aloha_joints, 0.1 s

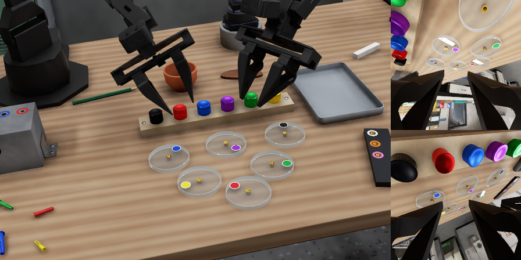R joints 48 -3 134 -46 14 94, 350 -198 796, 54 34 -77, -5 93 37, 40. L joints 59 34 76 -4 24 6, 395 -81 815, 39 -60 -70, 83 55 0, 36. Camera 1090 -263 1258, -81 10 -57, 18 98 -9
[1.035, 0.599, 1.328, -0.078, 0.425, 0.105, 0.55, 0.846, -0.047, 2.338, -0.805, 0.252, 1.632, 0.61]

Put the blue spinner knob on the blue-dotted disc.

[1.037, 0.608, 1.322, -0.078, 0.420, 0.104, 0.55, 0.886, -0.038, 2.277, -0.628, 0.368, 1.644, 0.61]
